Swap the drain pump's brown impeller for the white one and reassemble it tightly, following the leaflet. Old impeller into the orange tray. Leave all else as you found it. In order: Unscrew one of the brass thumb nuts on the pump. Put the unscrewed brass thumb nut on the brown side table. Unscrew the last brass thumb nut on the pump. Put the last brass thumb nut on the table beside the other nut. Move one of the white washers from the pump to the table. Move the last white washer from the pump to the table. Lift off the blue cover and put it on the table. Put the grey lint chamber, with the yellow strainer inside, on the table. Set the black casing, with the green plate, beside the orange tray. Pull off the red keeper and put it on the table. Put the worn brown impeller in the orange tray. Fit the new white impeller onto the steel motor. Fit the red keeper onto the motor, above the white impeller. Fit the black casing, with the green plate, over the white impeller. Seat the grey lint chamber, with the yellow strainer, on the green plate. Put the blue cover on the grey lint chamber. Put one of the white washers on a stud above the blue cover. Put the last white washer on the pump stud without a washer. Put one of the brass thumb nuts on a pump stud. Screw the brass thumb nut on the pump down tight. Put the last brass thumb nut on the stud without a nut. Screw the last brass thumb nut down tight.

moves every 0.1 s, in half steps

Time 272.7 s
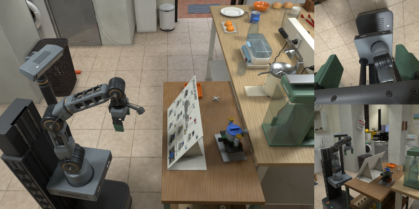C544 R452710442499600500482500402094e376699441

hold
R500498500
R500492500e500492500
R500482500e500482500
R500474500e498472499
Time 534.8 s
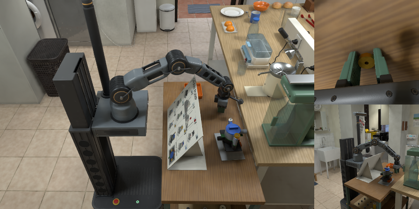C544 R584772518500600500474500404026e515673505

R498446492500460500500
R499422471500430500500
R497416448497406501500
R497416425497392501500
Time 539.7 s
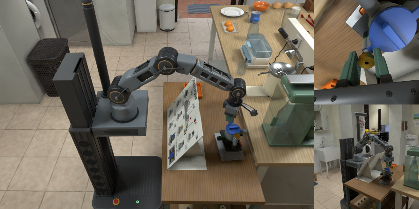C544 R582734464500600500439500421026e504654480

R501502498501622498500
R501502498503622499500
R501502498503622499500
R501502498501622498500
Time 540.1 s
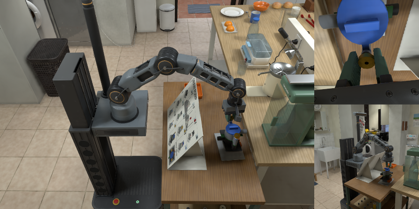C544 R582734464499600500400499498026e504654480

R501502498501622498500
R500502500501622498500
R500502500501624498500
R500502500501624498500
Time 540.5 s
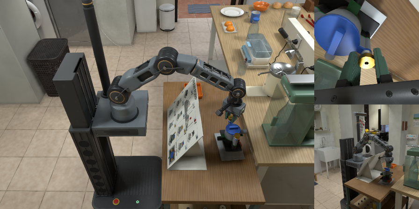C544 R582734464500600500436500577026e504654480

R501502498500614500510
R501502498500572500509
R501502498500528500500
hold
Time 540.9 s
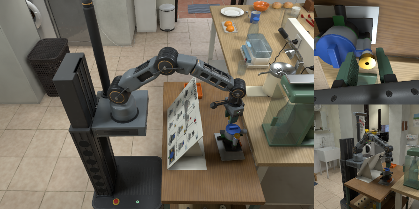C544 R582734464499600500475500597036e504654480

R500500500
hold
hold
hold
R500500500500450500500
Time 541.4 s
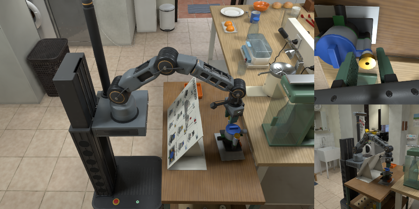C544 R582734464500600500474500597035e504654480

R500500500498400499500
R500500500498378499500
R500500500500378500500
R500500500500378500500
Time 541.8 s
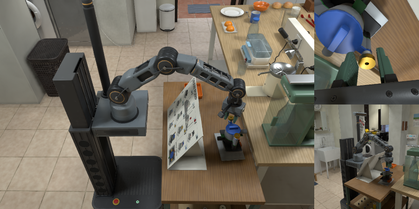C544 R582734464500600500413500549035e504654480

R500500500500378500500
R500500500497378501500
R500500500497378501500
R500500500500378500500
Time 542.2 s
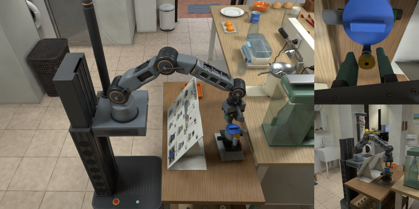C544 R582734464500600500407500463035e504654480

R500500500500378500500
R500500500500378500500
R499500502497378501500
R500498500497378501500
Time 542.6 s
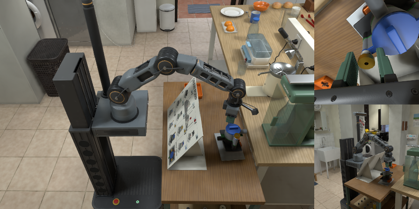C544 R582734464500600500471500404035e504654480

R500498500500378500500
R500500500500378500500
R500500500498378499500
R500500500498378499500
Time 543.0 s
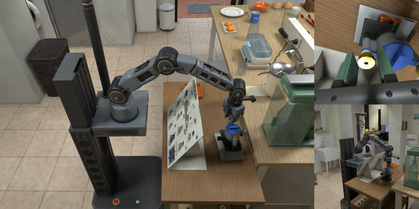C544 R582734464500600500556500417035e504654480

R500500500499380502500
R500500500499378502500
R500500500498376499500
R500500500498378499500
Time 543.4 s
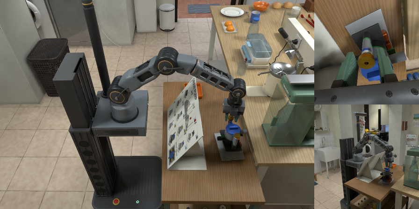C544 R582734464500600500600500492035e504654480

R500500500500378500500
R500500500500378500500
R500500500498388499484
R500498500498428499500
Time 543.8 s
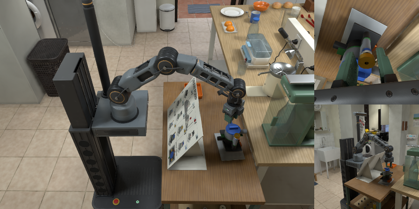C544 R582734464500600500570500571035e504654480

hold
R500500500500496500500
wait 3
R500500500500500500490
hold
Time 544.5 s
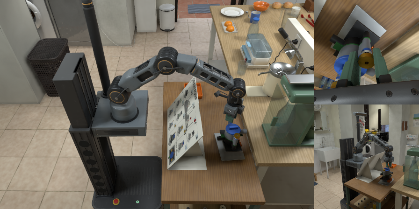C544 R582734464500600500561500579025e504654480

hold
hold
hold
hold
R500500500500550500500
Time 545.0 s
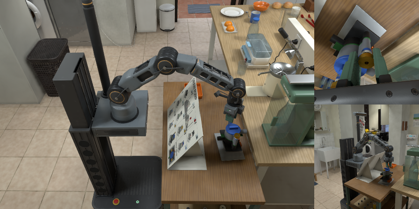C544 R582734464500600500564500577025e504654480

R500500500502600501500
R500500500502620501500
R500500500503622499500
R500500500503624499500
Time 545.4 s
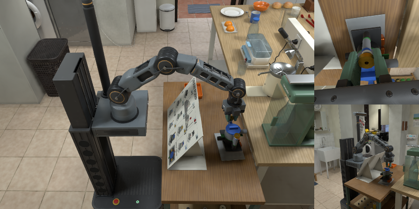C544 R582734464500600500600500500025e504654480

R500500500503622499500
R500500500501620498500
R500500500502622501500
R500500500503622499500
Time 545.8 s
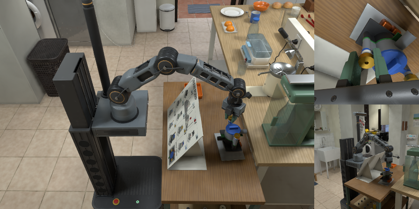C544 R582734464500600500563500423025e504654480

R500500500501622498500
R500500500503622499500
R500500500503624499500
R500500500503624499500
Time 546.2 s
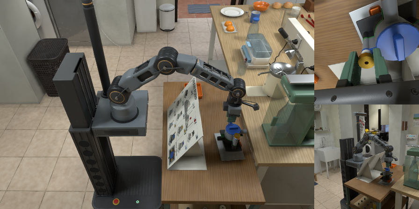C544 R582734464500600500479500402025e504654480

R500500500503622499500
R500500500503622499500
R500500500503622499500
R500500500503622499500
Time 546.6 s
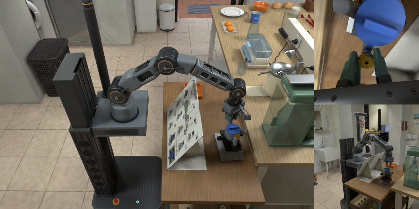C544 R582734465499600500411499455025e504654480

R500500500501622498500
R501500498501622498500
R501500498501622498500
R500500500501622498500
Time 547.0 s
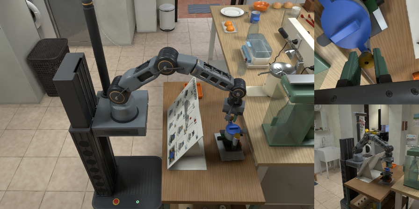C544 R582734465499600500409499541025e504654480

R500500500501622498500
R500500500501624498500
R500500500501616498510
R500500500501574498500
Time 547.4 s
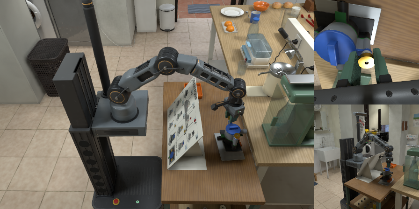C544 R582734465499600500470500595025e504654480

hold
hold
hold
hold
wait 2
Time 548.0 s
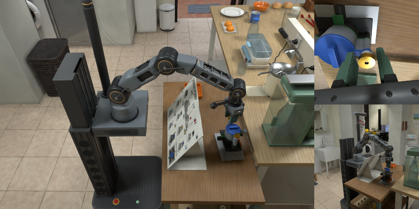C544 R582734464500600500474500597035e504654480

R500500500500452500500
R500500500498402499500
R500500500498380499500
R500500500499378502500
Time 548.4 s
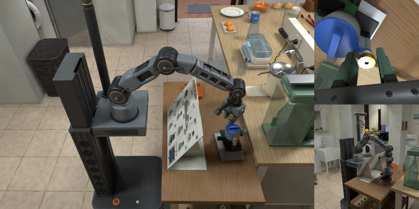C544 R582734464500600500426500567035e504654480

R500500500499378502500
R500500500500378500500
R500500500500378500500
R498500499498378499500
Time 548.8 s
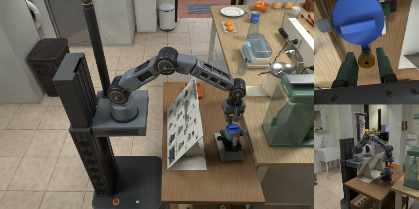C544 R582734465500600500401500485035e504654480

R500500500498378499500
R500500500500378500500
R500500500499378502500
R501500498497378501500
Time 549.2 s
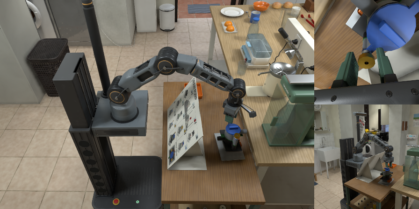C544 R582734464500600500450500413035e504654480

R500500500498378499500
R500500500500378500500
R500500500500378500500
R500500500499378502500
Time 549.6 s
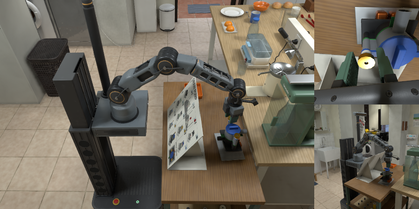C544 R582734464500600501536500407035e504654480

R500500500497378501500
R500500500498378499500
R500500500500378500500
R498500499500378500500
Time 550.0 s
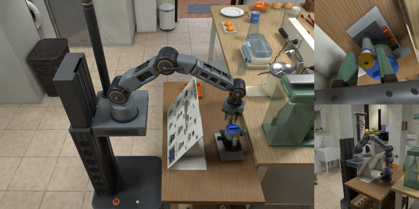C544 R582734464500600500595500470035e504654480

R500500500498378499500
R500498500498380499500
R500500500499378502500
R500500500499386502484
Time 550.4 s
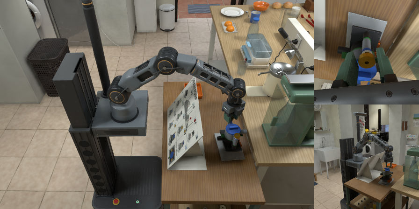C544 R582734464500600500583500555035e504654480

R500500500500428500500
R500500500501472498500
R500500500
hold
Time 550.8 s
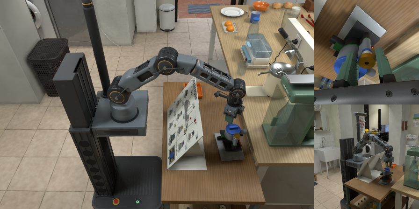C544 R582734464500600501561500579028e504654480

hold
hold
hold
R500500500500550500500
R500500500500600500490
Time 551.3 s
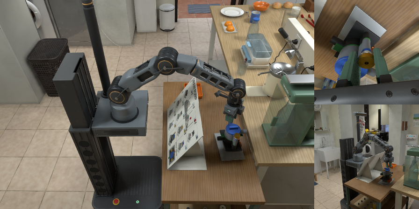C544 R582734464500600501571500571026e504654480

R500500500500620500500
R500500500502622501500
R500500500502622501500
R500500500502622501500
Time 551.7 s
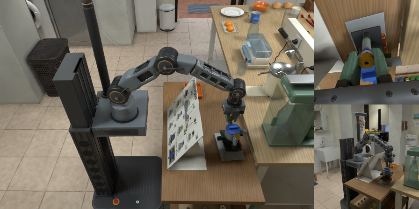C544 R582734464500600500599500489026e504654480

R500500500500622500500
R500500500502624501500
R500500500502622501500
R500500500502622501500
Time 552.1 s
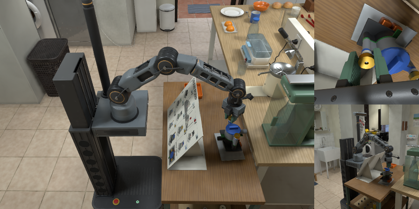C544 R582734464500600500554500416026e504654480

R500500500501622498500
R500500500501624498500
R500500500503622499500
R500500500503622499500
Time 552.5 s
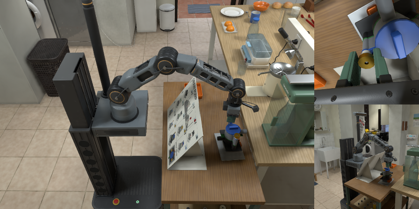C544 R582734464500600500469500405026e504654480

R500500500503622499500
R500500500502622501500
R500500500502622501500
R500500500501622498500
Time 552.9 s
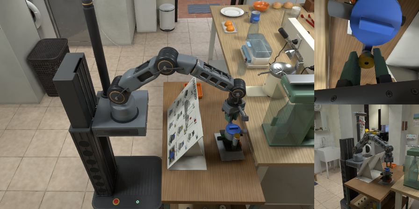C544 R582734465500600500406500465025e504654480

R500500500501622498500
R500500500501622498500
R500500500501622498500
R500500500501622498500
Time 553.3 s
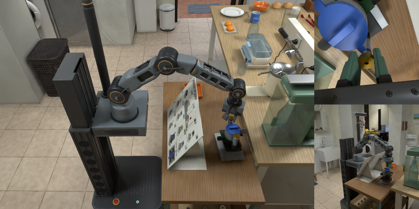C544 R582734465500600500414500551025e504654480

R500500500501624498500
R500500500502614501510
R500500500502572501500
R500500500501528498500
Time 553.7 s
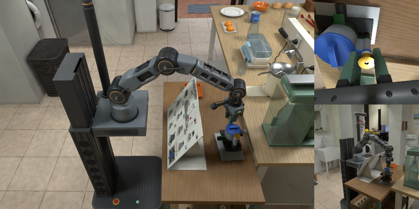C544 R582734465499600500472500596025e504654480

hold
hold
hold
hold
hold
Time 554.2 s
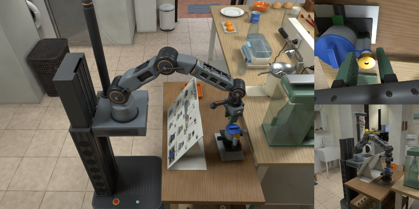C544 R582734465500600500474500597035e504654480

R500500500499450502500
R500500500499400502500
R500500500500380500500
R500500500498378499500
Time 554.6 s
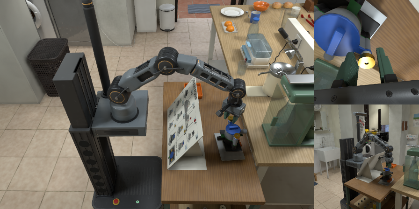C544 R582734465500600500419500559035e504654480

R500498500498378499500
R500500500500378500500
R500500500500376500500
R498500499499376502500
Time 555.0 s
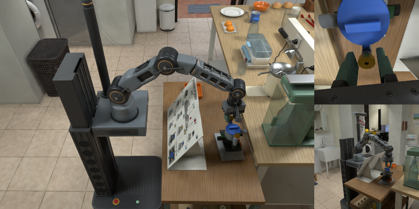C544 R582734464500600500404500473035e504654480

R500500500497378501500
R500500500498378499500
R500500500500378500500
R500500500500378500500
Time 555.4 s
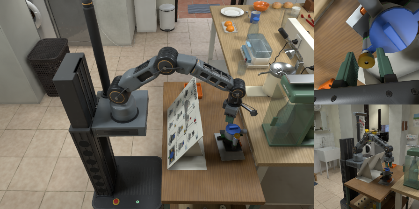C544 R582734465500600500460500408035e504654480

R500500500500378500500
R500500500497378501500
R500500500497378501500
R500500500500378500500
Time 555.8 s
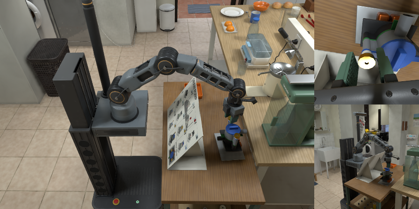C544 R582734465500600500536500407035e504654480

R500500500500378500500
R501500498498378499500
R500500500498378499500
R500500500500378500500
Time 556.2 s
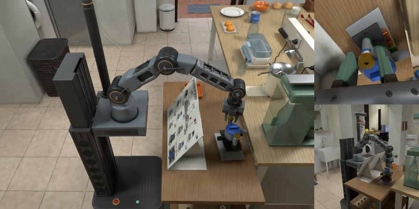C544 R582734465500600500598500481035e504654480

R500500500500378500500
R500500500498378499500
R500500500498378499500
R500498500497386501484
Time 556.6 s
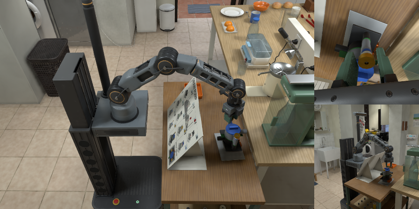C544 R582734464500600500577500564035e504654480

R500500500499428502500
R500500500500472500500
hold
hold
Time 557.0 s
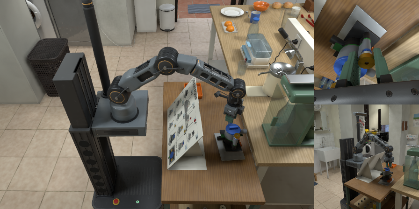C544 R582734464500600500561500579026e504654480

hold
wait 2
R500500500500550500490
R500500500500600500500
R500500500501620498500
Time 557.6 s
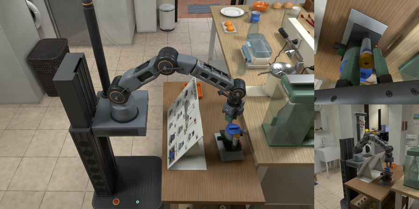C544 R582734464500600500585500553026e504654480

R500500500501622498500
R500500500503622499500
R500500500503622499500
R500500500500622500500
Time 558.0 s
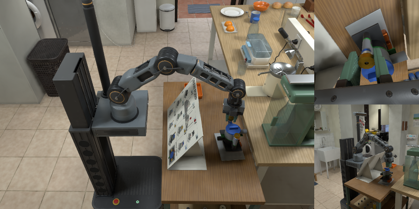C544 R582734464500600500595500468026e504654480

R500500500500622500500
R500500500502622501500
R500500500503622499500
R500500500503622499500
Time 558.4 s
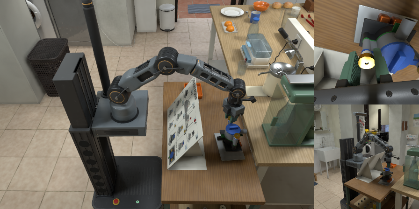C544 R582735464500600500535500406026e504654480

R500500500502624501500
R500500500502622501500
R500500500501622498500
R500500500501622498500
